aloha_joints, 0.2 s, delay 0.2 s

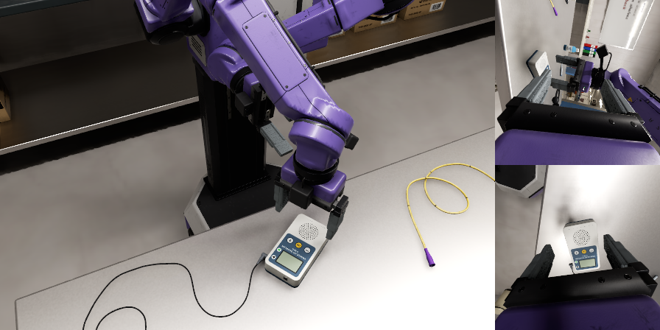R joints 141 2 13 88 4 -63 96, 555 -175 72, 0 -1 -100, 89 46 0, 94. L joints 111 -18 74 102 -86 -143 87, 432 -146 164, 98 8 -16, 16 0 99, 94. Torso joints 692. Camera 902 -469 691, -60 31 -74, 46 89 -1
[1.930, -0.316, 1.290, 1.776, -1.498, -2.499, 1.518, 1.00, 2.454, 0.035, 0.233, 1.536, 0.077, -1.107, 1.683, 1.00, 0.692]

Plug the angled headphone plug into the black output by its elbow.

[1.928, -0.315, 1.289, 1.774, -1.502, -2.496, 1.514, 1.00, 2.586, 0.067, 0.230, 1.604, 0.112, -1.193, 1.696, 1.00, 0.692]
